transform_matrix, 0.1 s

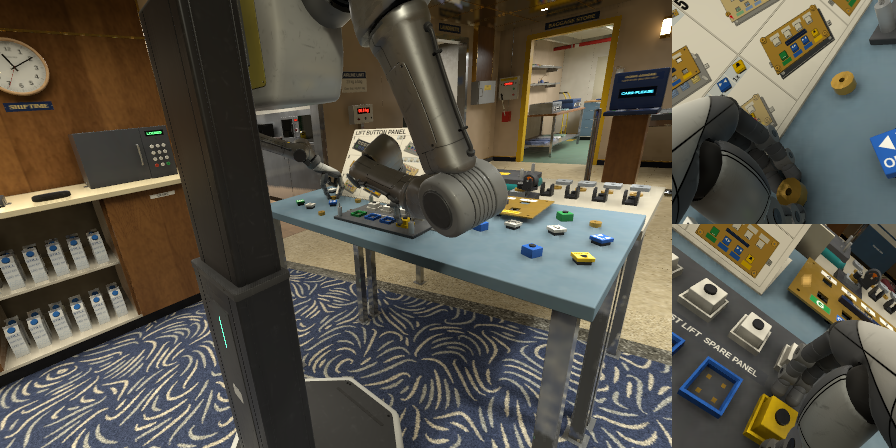R 380 -67 884, -1 0 -100, 100 1 -1, 38, tips 14 23 134, 26 78 135, 7 78 135, -11 45 63. L 496 388 866, 0 0 -100, -87 50 0, 17, tips 16 -32 133, 26 -66 135, 7 -66 135, -11 -46 60. Base. Camera -352 -622 1196, 61 72 -33, 74 -66 -9
right matrix: -0.008 1.000 -0.005 0.380 1.000 0.008 0.001 -0.067 0.001 -0.005 -1.000 0.884; gripper: 0.038; thumb: 0.014 0.023 0.134; index: 0.026 0.078 0.135; middle: 0.007 0.078 0.135; ring: -0.011 0.045 0.063
left matrix: -0.498 -0.867 -0.001 0.496 -0.867 0.498 0.001 0.388 0.000 0.001 -1.000 0.866; gripper: 0.017; thumb: 0.016 -0.032 0.133; index: 0.026 -0.066 0.135; middle: 0.007 -0.066 0.135; ring: -0.011 -0.046 0.060
base: 0.000 0.000 0.000

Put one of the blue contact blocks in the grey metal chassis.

right matrix: -0.004 1.000 -0.006 0.382 1.000 0.004 0.001 -0.071 0.001 -0.006 -1.000 0.910; gripper: 0.040; ring: -0.011 0.045 0.069
left matrix: -0.498 -0.867 -0.001 0.497 -0.867 0.498 0.001 0.388 -0.001 0.002 -1.000 0.866; gripper: 0.003; thumb: 0.011 -0.052 0.127; index: 0.024 -0.055 0.131; middle: 0.006 -0.059 0.132
